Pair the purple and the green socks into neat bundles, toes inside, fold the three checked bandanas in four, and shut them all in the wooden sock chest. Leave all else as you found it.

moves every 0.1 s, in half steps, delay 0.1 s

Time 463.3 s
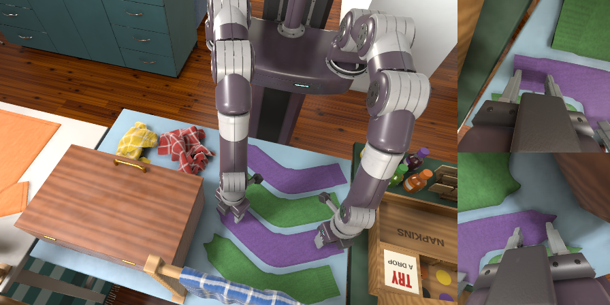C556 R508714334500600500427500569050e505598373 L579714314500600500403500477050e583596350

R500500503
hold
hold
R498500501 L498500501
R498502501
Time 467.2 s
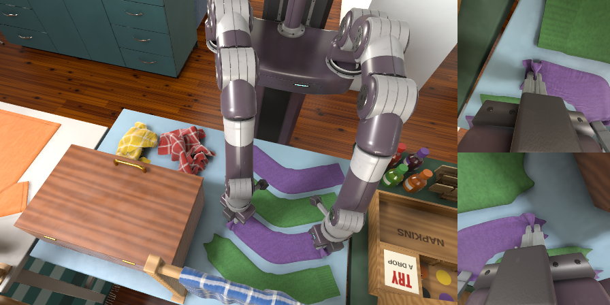C556 R512715331500600500427500569004e508601372 L574715312500600500403500477004e580599350

R500458500 L500458503
R500440503 L500442503
R500432503 L500432503
R500432503 L501430504
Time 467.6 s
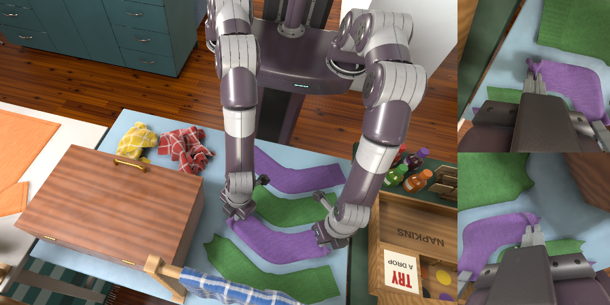C556 R512705331500600500427500569004e507594374 L574706312500600500403500477004e580592352

R502432509 L502430509
R503430519 L504430517
R506432532 L508432533
R512440545 L511438546
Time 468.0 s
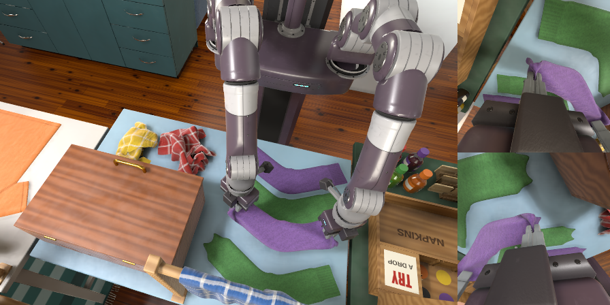C556 R513689334500600499427501569004e508578379 L575689315500600500403500477004e581576358

R513460552 L512458553
R513478555 L513480555
R514492556 L514494556
R516498558 L516498558
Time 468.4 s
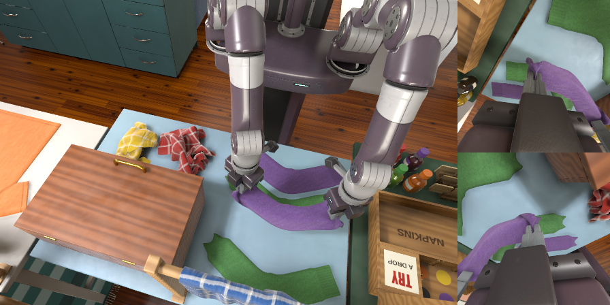C556 R516684345500600499427501569004e510569385 L578684327500600500403500477004e583567364

R517500565 L517500565
R519500571 L516498571
R519498571 L518498572
R517498568 L517498568
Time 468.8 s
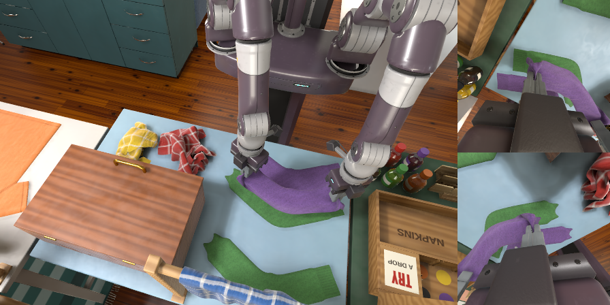C556 R519684357500600499427500569004e512565389 L581684339500600500403500477004e584563368

R512500553 L513500552
R509500535 L509498535
R503500516 L504498517
hold
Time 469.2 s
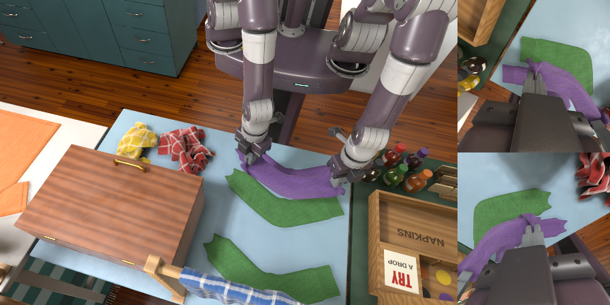C556 R521684367500600499427500569004e514562394 L583683348500600500403500477004e586560372

hold
R500498503
hold
hold
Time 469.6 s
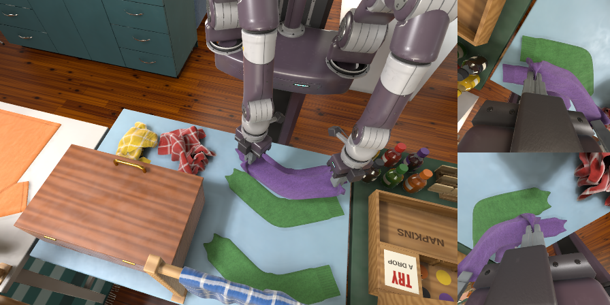C556 R521684367500600500427500569004e514562394 L583684348500600500403500477004e586560372

hold
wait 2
R501500507 L501500507
R503502513 L502504514
R505506524 L505508524
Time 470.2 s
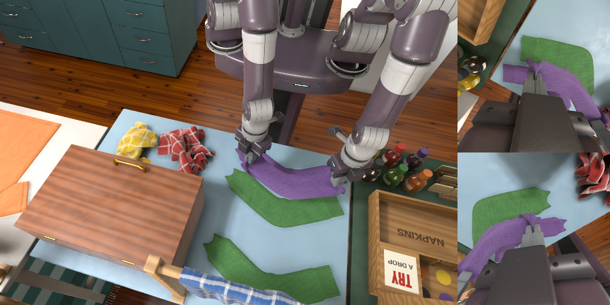C556 R522684368500600500427500569004e515562394 L584684350500600500403500477004e586560372

R508512533 L508512533
R510516539 L509514537
R510520536 L509518537
R510524536 L509522535
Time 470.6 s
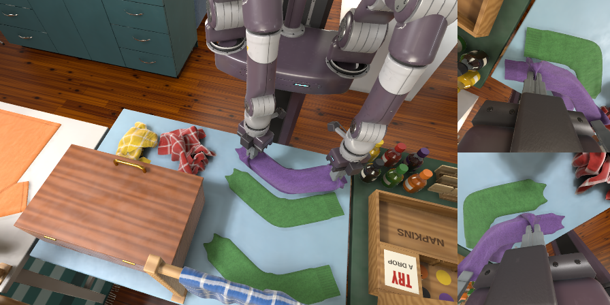C556 R523687374500600500427500569004e516563395 L585687356500600500403500477004e586561372

R508528533 L509528535
R508530533 L506530532e504524486
R508532530 L505532530e503526479
R506534529 L505532527e503530476
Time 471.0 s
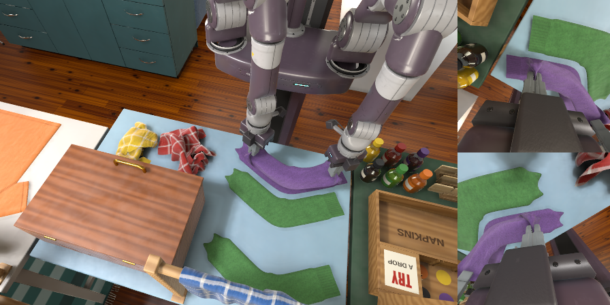C556 R525694381500600500427500569004e521568393 L587694363500600500403500477004e587567369

R505536524e520532480 L505536524e502536477
R504538523 L506536522e503538479
R504538520e520536477 L504538520498500501500e504522489
R504538517 L503538519e504542483
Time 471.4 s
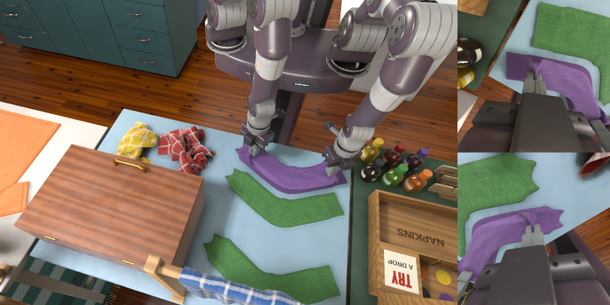C556 R526702386500600500427500569004e525575389 L588702368500600500403500477004e588575365

R503538516 L503538516e503544476
R501540513 L502540511
R501536510 L501536510
R500526506 L500524506
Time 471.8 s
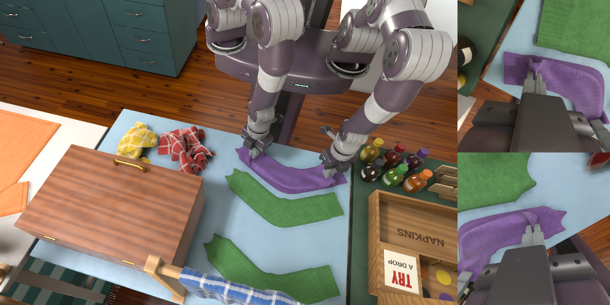C556 R527710388500600500427500569004e527582387 L589710370500600500403500477004e588582362

R500516506 L500516503
R500506503
hold
hold
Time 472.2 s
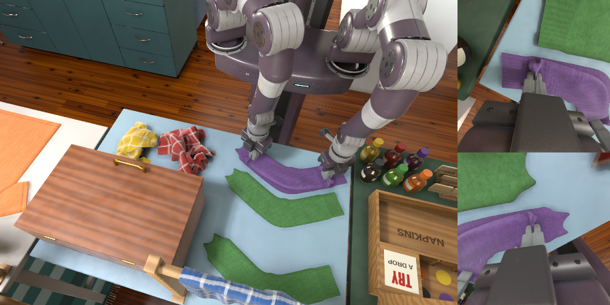C556 R527713389500600500427500569004e528586386 L589713370500600500403500477004e588586360

L498500501
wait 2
R492500509500500500540 L510498505500500500540
R485500516500500500540 L519498507500500500540
R480498520500500500540 L525498507500500500534
R482498519500502500513 L524498506
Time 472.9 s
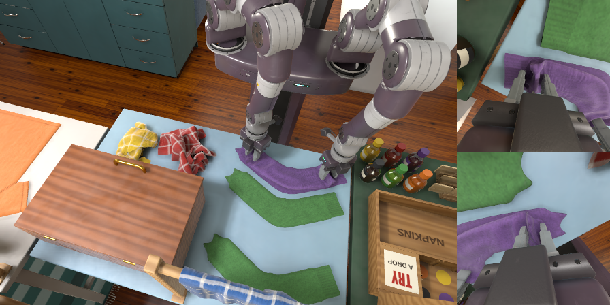C556 R525713390500600500427500569044e526586385 L592713371500600500403500477055e592586360

R488500513 L515498505
R495500507500500500500
hold
hold
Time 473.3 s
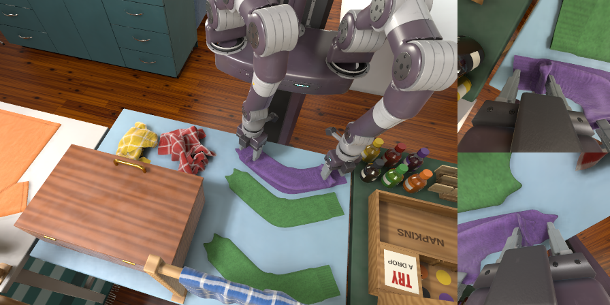C556 R523713392500600500428500569055e525586385 L594713371500600500403500477055e595586360

hold
hold
R500484500 L496482501
R502472499 L493466501
R502478499 L494472502
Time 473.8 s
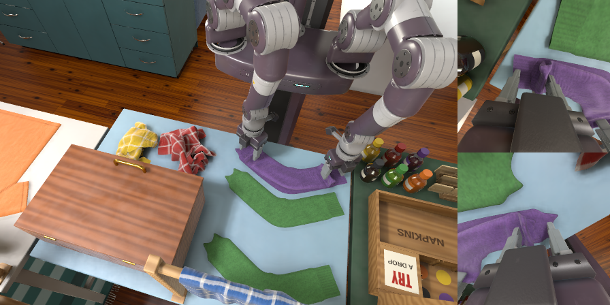C556 R524710392500600500428500569055e525583386 L594710371500600500403500477055e594583361

hold
hold
hold
hold
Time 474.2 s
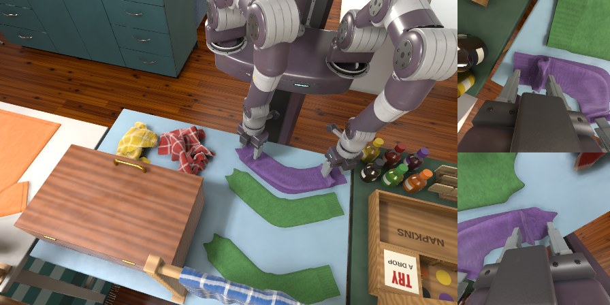C556 R524709392500600500428500569055e525582386 L593708371500600500403500477055e594582362

R506498498500500500464 L493498501500500500465
R510498494 L484498500
R512500490 L482498497
R509502489 L482502497
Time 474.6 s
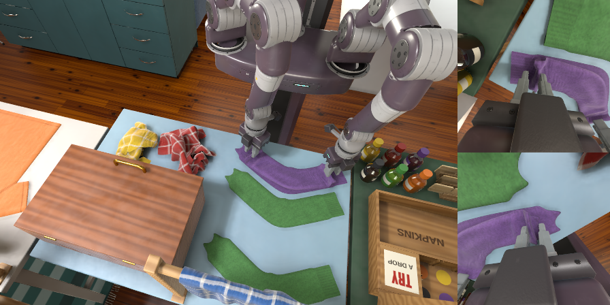C556 R526710390500600500428500569019e526582387 L591708371500600500403500477020e591581362

R506510492 L489512499
R502518499 L496522501
R500520503 L500524503
R500516503 L500520503
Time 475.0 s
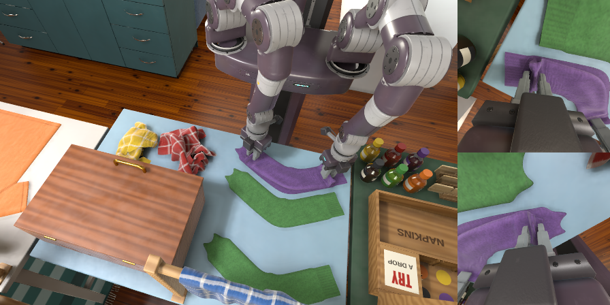C556 R526712389500600500428500569019e527585386 L590712370500600500403500477020e589584361

L500510503
hold
hold
hold
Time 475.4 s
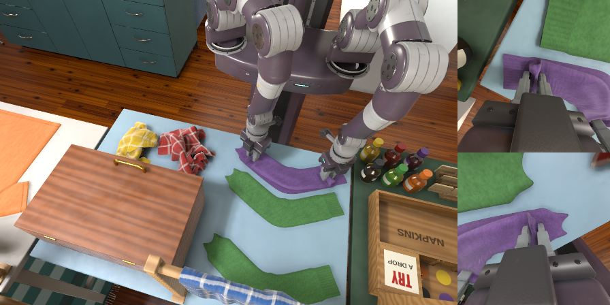C556 R526714389500600500428500569019e528587385 L590714371500600500403500477020e589587360

R492502509500500500519 L508500503500500500519
R488502513 L515500505
R489500512 L512500505
hold
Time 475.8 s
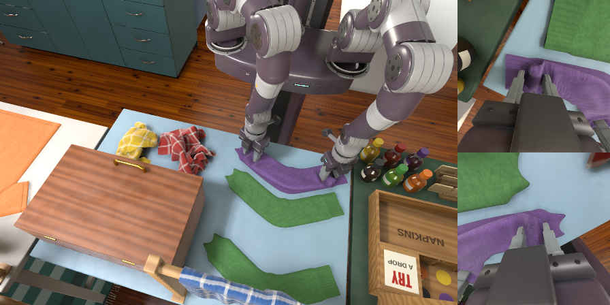C556 R525714391500600500428500569038e527587385 L592714371500600500403500477039e592587360

hold
hold
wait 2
R497502503500500500519 L500500503500500500519
R492502509 L508500503
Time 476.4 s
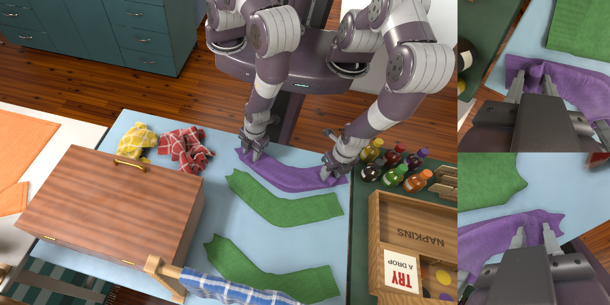C556 R525714391500600500427500569041e526587385 L592714371500600500403500477057e592587360

R486502515 L515500505
R489500512 L512500505
hold
L500500503499500498500
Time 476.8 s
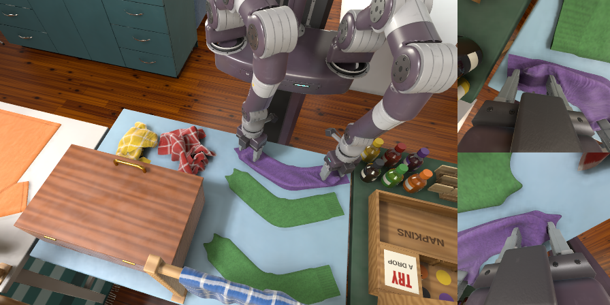C556 R523714392500600500428501569057e525587385 L594714372499600500403499477058e595587360

hold
hold
hold
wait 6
R498488504 L500486500
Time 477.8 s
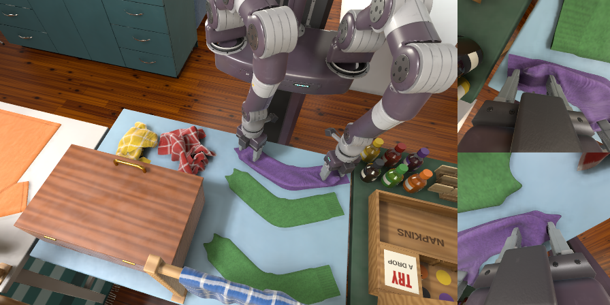C556 R523714392500600500428501569057e525587385 L594714372500600500403500477058e595588360

R497472503 L500470500
R497456497 L497454497
R496450493 L496450495
R498466494 L497466497
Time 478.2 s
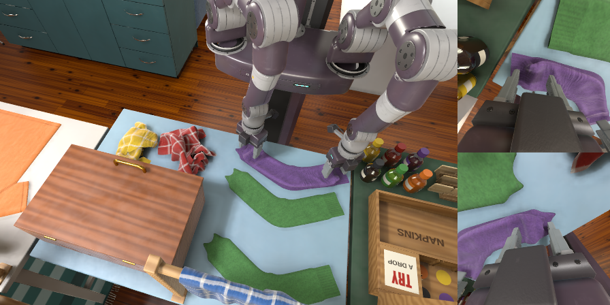C556 R523706392500600500427500569057e524579388 L594706371500600500403500477058e594579363

R497488500 L499486498
hold
hold
hold
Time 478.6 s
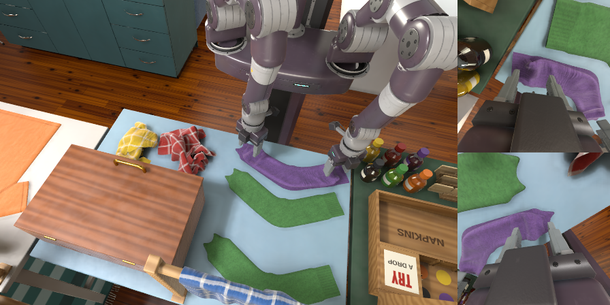C556 R523705391500600500428500569057e523577388 L594704370500600500403500477058e594577364

R500498503
hold
R500498503
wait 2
R491486471500500500479 L491486471500500500478
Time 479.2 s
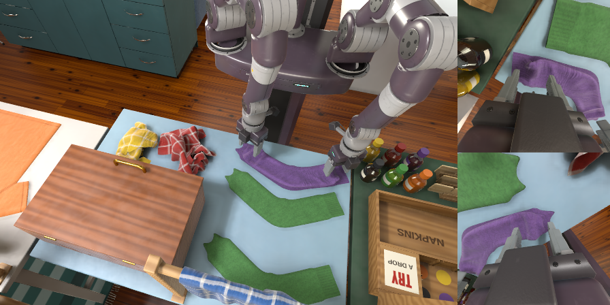C556 R523704391500600500428500569057e523577388 L594704370500600500403500477058e594577364

R482474436 L480474438
R475474413 L475474416
R471484409 L474482409
R472492410497500503500 L475490410497500500500
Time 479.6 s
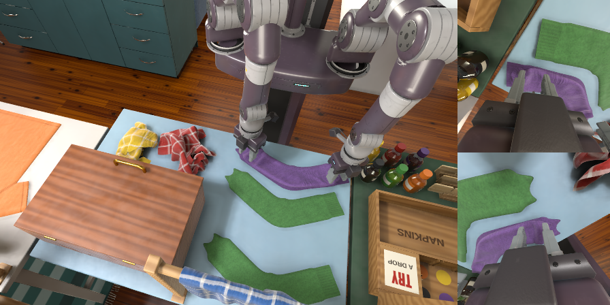C556 R520701380500600500428500569036e517574387 L591701359500600500403500477036e591573364

R473494414495500504500 L476496415494500500500
R473496417495500504500 L478498416493500498500
R472498416495500504500 L476498415493500498500
R469498413494500505500 L475496413494500500500
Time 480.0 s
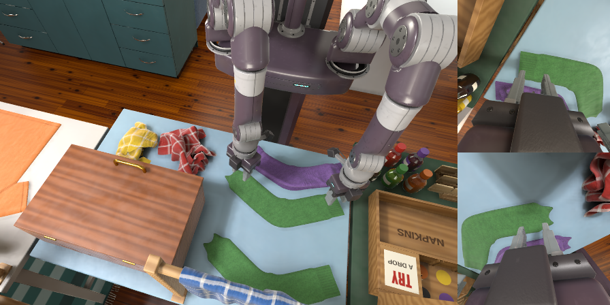C556 R514700359498600498428500569036e510577382 L586700337501600497403500477036e586576360

R469498416494500505500 L475496413494500500500
R470498417495500504500 L476498415493500498500
R472496419495500504500 L476498418493500498500
R472496419494500505500 L476496418492500499500
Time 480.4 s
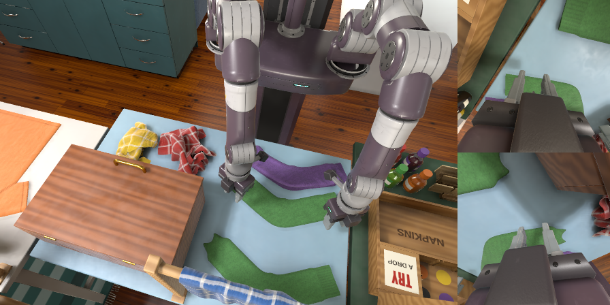C556 R508700340495600496428500569036e507583377 L581700318502600494403500477036e583582356

R473498420494500505500 L477496419
R474498422494500502500 L477498422494500500500
R476500423494500502500 L478500423493500498500
R477512422 L477510425
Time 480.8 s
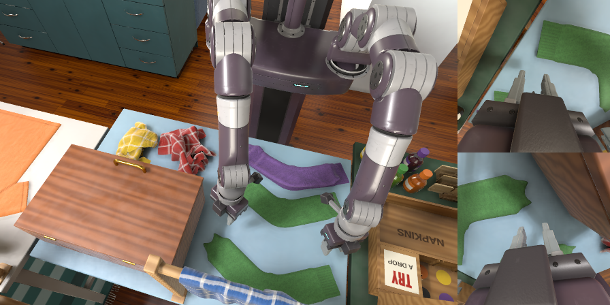C556 R503700323493599493428500569036e504592373 L576700301503599490403500477036e581591352

R478526423497500503500 L477524425
R486544441 L480544440
R493554461 L487554461
R497548484 L494548484
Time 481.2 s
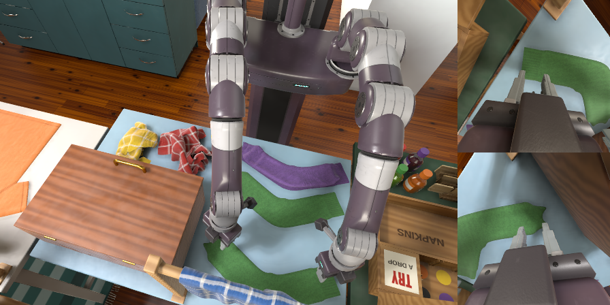C556 R499707308491599492428499569036e502612370 L572707286503599489403501477036e579610348

R499532498 L499532498
R501516504 L501516504
hold
R500500503
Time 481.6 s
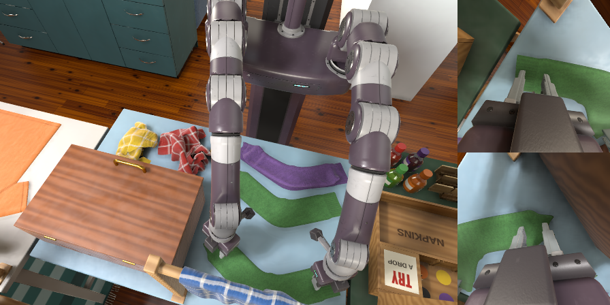C556 R499713306491599491428500569036e502617370 L572713285503599489403500477036e579615348

hold
hold
R500500503 L500500503
R500504503 L500502503
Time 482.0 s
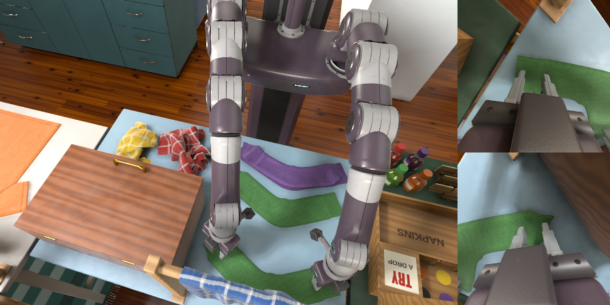C556 R499713306491599491428500569036e502618370 L572713285503599488403500477036e579615348

R500506503 L500504503
R500504503 L500506503
hold
R500500503
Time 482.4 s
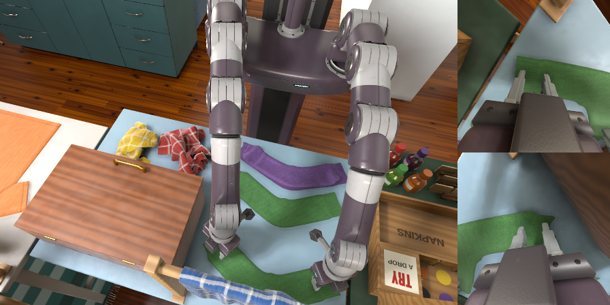C556 R499715306491599491428500569036e502619370 L572715285503599489403500477036e579617348

hold
hold
R500500503 L500500503
R500502503 L500502503
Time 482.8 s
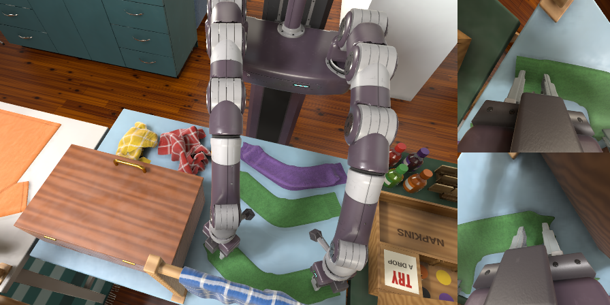C556 R499715306491599491428500569036e502620370 L572715285503599488403500477036e579617348

hold
hold
R503502500500500500490 L494500500500500500490
R506502498500500500490 L490500501500500500490
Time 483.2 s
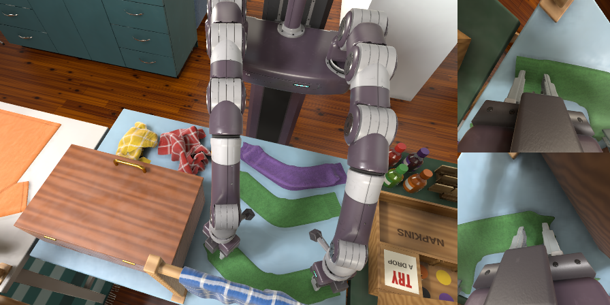C556 R499715306492599491428500569026e502620370 L571715285503599488403500477029e579617348

R509502495500500500490 L487500501500500500490
R509502495500500500490 L487500501500500500490
R509500495500500500492 L486500499500500500490
R509500495500500500492 L487500501498500501492
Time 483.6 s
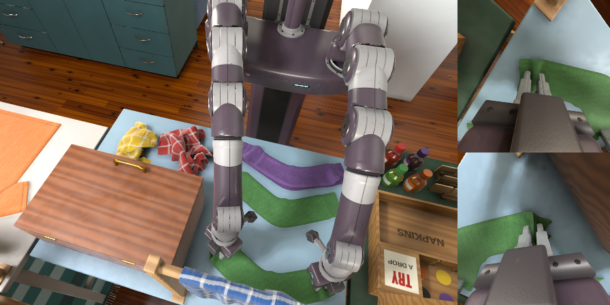C556 R501715304492599491428500569006e503625370 L569715284503599489403500477015e578619348

R506502498500500500495 L491500502498500501493
hold
hold
hold
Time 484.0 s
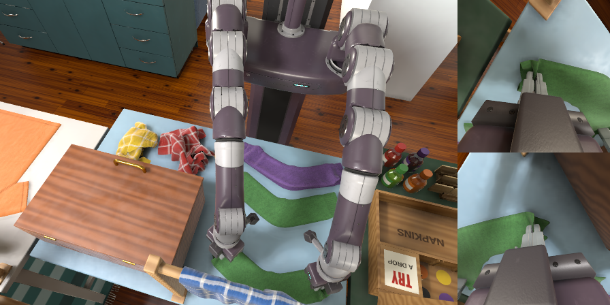C556 R502715303492599491428500569004e503628371 L568715284502599488403500477007e577619348

R501494507 L500494506502500499500
R502486511502500499500 L501484510503500500500
R504470520505500496500 L504470517506500500500
R505456527508500493500 L507456526508500503500
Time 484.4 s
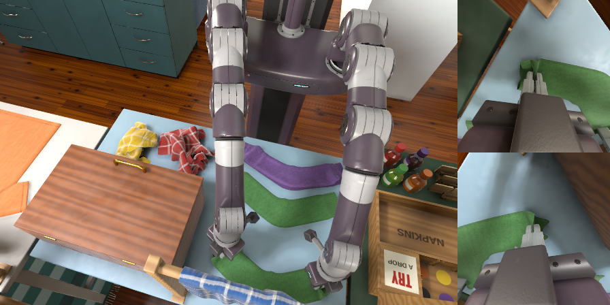C556 R502712305493599493428500569003e503621370 L568712285502600490403500477007e577615348

R508450533508500491500 L509450535511500504500
R510452539508500491500 L509450537513500502500
R511452540508500493500 L510454539511500501500
R509454540508500493500 L509456540508500501500
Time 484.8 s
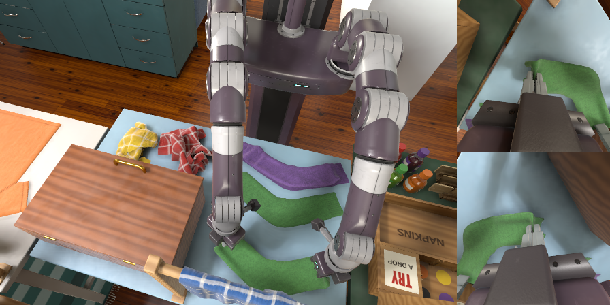C556 R504703312498600498428500569003e503604370 L570702292500600498403500477007e579602348

R510456542 L510456542
R511458543 L511456543
R514458546 L512458548
R514462549 L514462549
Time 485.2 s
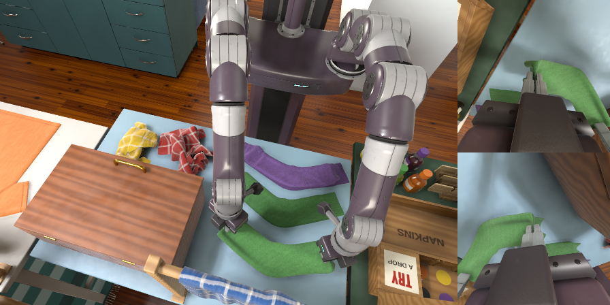C556 R506694320500600499428501569003e503590373 L572694301500600499403500477007e580588352

R514468549 L512468550
R514474549 L512474550
R513482552 L512482550
R513488555 L515488553
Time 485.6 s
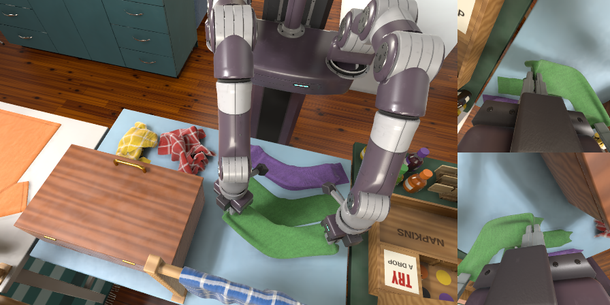C556 R509689329500600499428501569003e505581377 L574689310500600499403500477007e581580356

R514492556 L514492556
R514494556 L513494558
R514498556 L513496558
R515502553 L513502555
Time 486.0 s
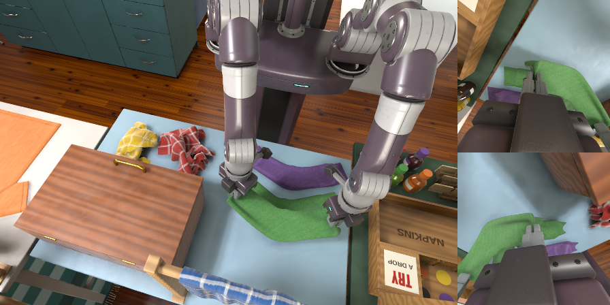C556 R512688341500600499428501569003e507574382 L577688322500600499403500477007e583573361

R515514551 L512514550
R512528548 L512528548501500502500
R511538543 L511538543
R510542539 L509540537
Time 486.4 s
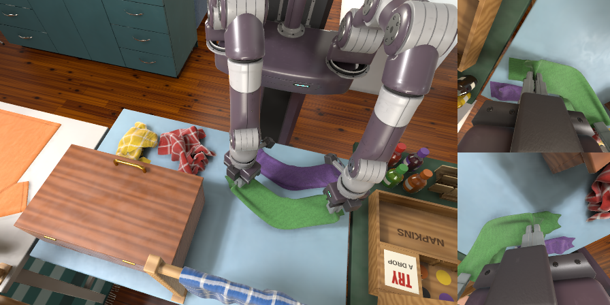C556 R515693352500600500428500569003e510573384 L580693333500600500403500477007e584572363

R509544535 L509544535
R508546530 L508546530
R505548527 L507548526
R505550524 L505550524
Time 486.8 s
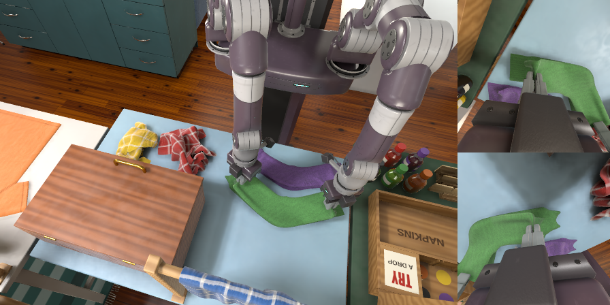C556 R516703359500600500428500569003e512580382 L582703339500600500403500477007e584579360

R504548517e509540479 L503548519
R502546511 L501544513
R501534507 L500534506
R500522506 L500522506
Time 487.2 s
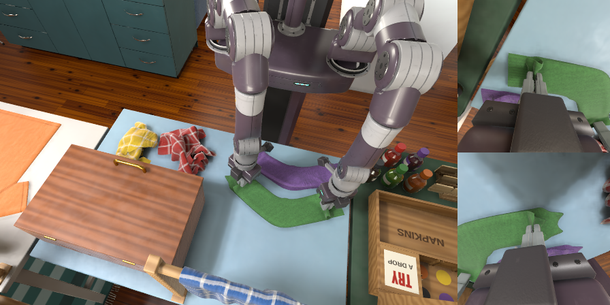C556 R517713361500600500428500569003e513587378 L583713342500600500403500477007e584587357

R500508503
R500502503
L500500503
hold
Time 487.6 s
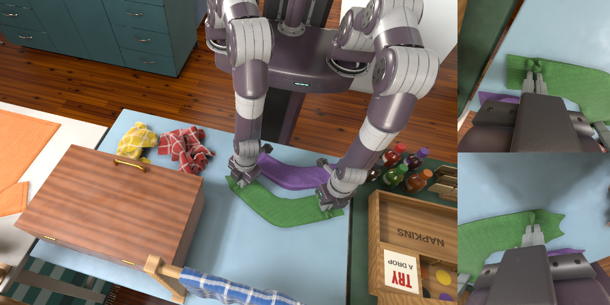C556 R517714361500600500428500569003e513589378 L583714342500600500403500477007e584588356

hold
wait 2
R494500508500500500516 L505500503500500500515
R491502511 L511500504
R492502509 L511500504
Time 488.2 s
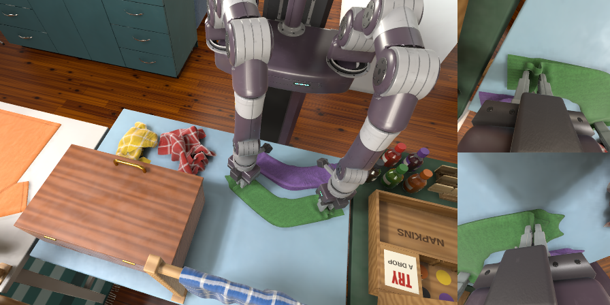C556 R516714362500600499428500569019e513588378 L584714342500600500403500477022e585588356

hold
hold
hold
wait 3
R492500509501500502520 L505498503500500500519
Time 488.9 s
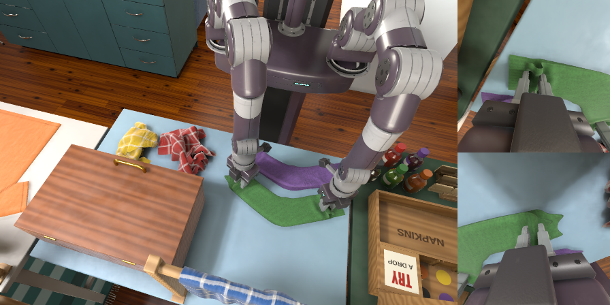C556 R516714362500600499428501569019e513588378 L585714342500600500403500477022e586588356

R488500513 L512498505
R491500511 L510500505
hold
hold
